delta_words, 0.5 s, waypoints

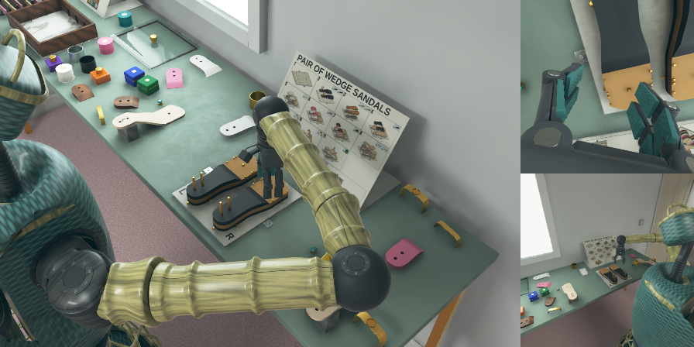R 28 1035 1020, 0 100 0, -18 0 98, 71. Base. Camera 1138, 0 70 71, 100 0 0

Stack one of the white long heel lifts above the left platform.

R left 1 down 1 away 3 tipaway 0 B516502619
